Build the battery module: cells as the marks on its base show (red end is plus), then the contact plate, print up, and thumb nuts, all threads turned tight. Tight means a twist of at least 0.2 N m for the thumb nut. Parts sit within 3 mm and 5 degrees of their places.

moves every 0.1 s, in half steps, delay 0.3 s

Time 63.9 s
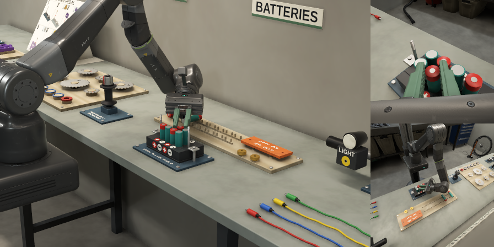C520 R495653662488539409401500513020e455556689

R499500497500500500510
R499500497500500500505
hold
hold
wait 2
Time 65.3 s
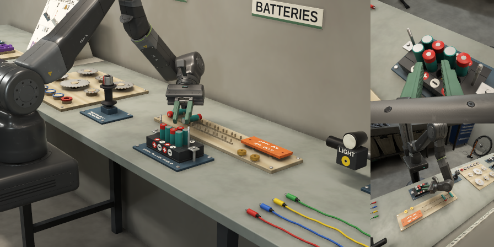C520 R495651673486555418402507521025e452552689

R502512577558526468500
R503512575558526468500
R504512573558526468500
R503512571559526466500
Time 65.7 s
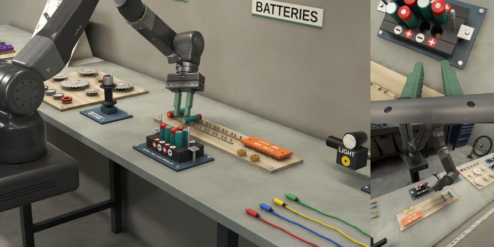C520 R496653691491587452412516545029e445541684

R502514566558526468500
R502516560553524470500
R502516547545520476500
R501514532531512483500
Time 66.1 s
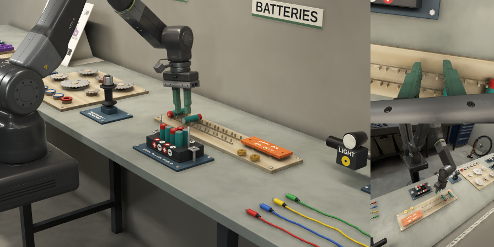C520 R497656707509599493428512568030e438532678

R498512516519506490500
hold
R498500499503500499500
hold
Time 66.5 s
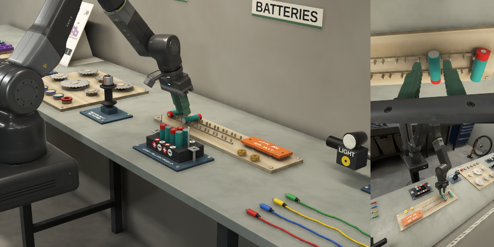C520 R498660717526595519438501579030e435530677

R499500497
R499508497
R499522497
R499530496
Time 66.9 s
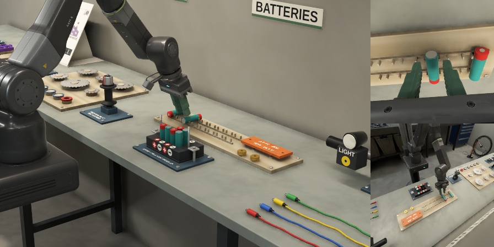C520 R498660717527594521439500579030e435530677

R499530497
R499522497
R499514497
R499506497500500500479
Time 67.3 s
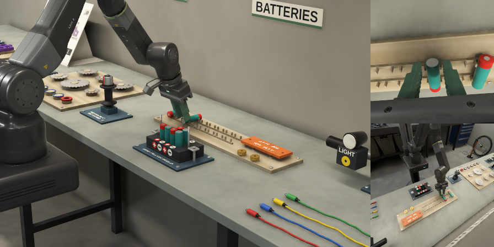C520 R498665717527594521439500579030e437533679

hold
hold
hold
hold
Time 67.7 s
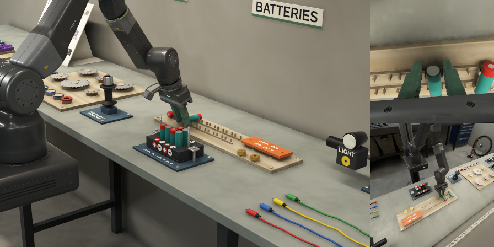C520 R498668717527594521439500579030e439535681

hold
R499490496498500499500
R498468487496500501500
R499452472485494507500
R498448457465486520500
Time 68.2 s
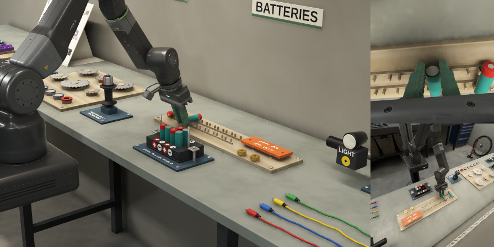C520 R498668717527594521439500579020e439535681

R495450447450478529500
R495452441441474534500
R495456437439474536500
R494462434437474535500
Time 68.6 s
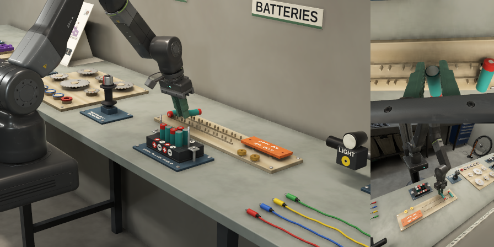C520 R498658710516599505433508573020e437530676

R494466432437474535500
R492470432437474535500
R492472432437472535500
R490474431437472535500
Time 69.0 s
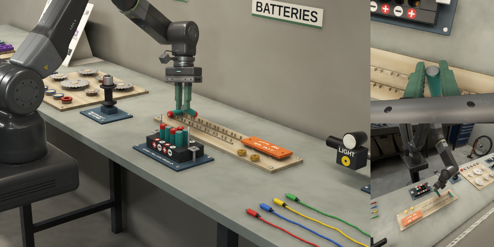C520 R497650696494592461416516552020e442537681

R489480430439474536500
R487486430442476532500
R485494435453480526500
R481504445474488514500
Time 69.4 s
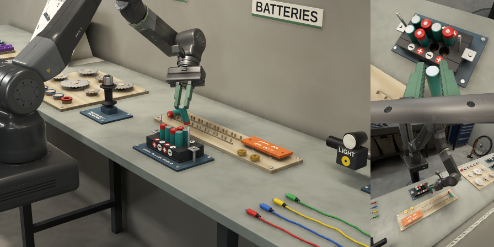C520 R495645683486566426405512529020e446545687

R484508460490496505500
R492504480
hold
R498500499500500500500
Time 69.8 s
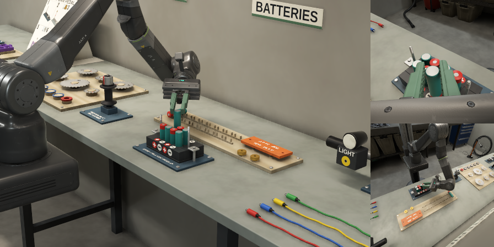C520 R492644670488535407401501513020e450553691

hold
hold
hold
R499500497501500498500
